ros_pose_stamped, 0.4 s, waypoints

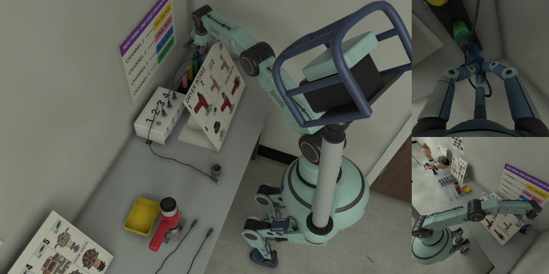R 616 -427 133, 20 -27 -94, 56 -76 34, 6, tips 0 -9 146, 11 6 147, -10 5 147. Base. Camera 53 814 1276, 23 -54 -81, -92 -39 0
pose: {position: {x: 0.6157, y: -0.4272, z: 0.1334}, orientation: {x: 0.936, y: 0.308, z: 0.055, w: 0.163}}
gripper: {position: 0.0061}
thumb: {thumb_x: 0.0000, thumb_y: -0.0093, thumb_z: 0.1458}
index: {index_x: 0.0109, index_y: 0.0062, index_z: 0.1470}
middle: {middle_x: -0.0101, middle_y: 0.0053, middle_z: 0.1472}
base: {forward: 0.0000, left: 0.0000, turn_left: 0.000}

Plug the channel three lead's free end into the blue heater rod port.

pose: {position: {x: 0.6164, y: -0.4292, z: 0.1211}, orientation: {x: 0.937, y: 0.302, z: 0.051, w: 0.166}}
gripper: {position: 0.0283}
thumb: {thumb_x: 0.0000, thumb_y: 0.0151, thumb_z: 0.1293}
index: {index_x: -0.0220, index_y: -0.0129, index_z: 0.1191}
middle: {middle_x: 0.0237, middle_y: -0.0138, middle_z: 0.1183}
base: {forward: -0.0005, left: 0.0002, turn_left: 0.000}
